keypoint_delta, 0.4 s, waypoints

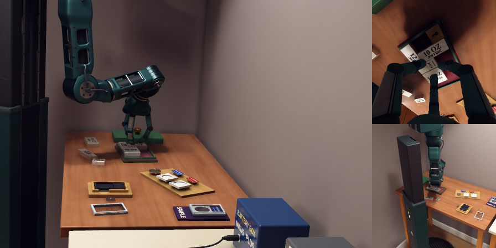R -145 479 1883, 0 100 -1, 70 0 -71, 31, tips 0 -28 152, 16 9 151, -21 12 152. Base. Camera 1393, 2 21 98, 100 -7 0

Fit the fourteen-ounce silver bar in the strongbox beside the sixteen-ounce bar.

R500486500496499503503499496t500501500i506504501m499501500 B500500500
